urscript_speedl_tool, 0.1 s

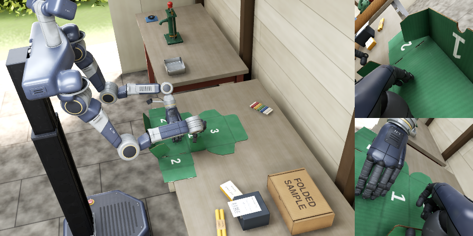R -10 1243 1410, 1 99 14, 12 -14 98, 27, tips 16 19 106, 16 77 108, 6 44 74, -10 40 66, -21 39 60. L -129 1299 1504, 2 100 -1, -21 1 98, 96, tips 15 12 123, 21 -104 125, 4 -108 125, -13 -107 122, -28 -104 102. Base. Camera 1314, -5 62 78, 100 8 0

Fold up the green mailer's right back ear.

speedl(in_tool([0.021, 0.076, 0.048, -0.03, -0.07, 0.21]), a=5) # right
rq_move(181) # right
set_thumb([0.000, 0.000, 0.000]) # right
set_index([0.000, 0.000, 0.000]) # right
set_middle([0.000, 0.000, 0.000]) # right
set_ring([0.000, 0.000, 0.000]) # right
set_little([0.000, 0.000, 0.000]) # right
speedl(in_tool([0.000, 0.000, 0.000, 0.00, 0.00, 0.00]), a=5) # left
rq_move(0) # left
set_thumb([0.000, 0.000, 0.000]) # left
set_index([0.000, 0.000, 0.000]) # left
set_middle([0.000, 0.000, 0.000]) # left
set_ring([0.000, 0.000, 0.000]) # left
set_little([0.000, 0.000, 0.000]) # left
set_base([0.000, 0.000, 0.00])
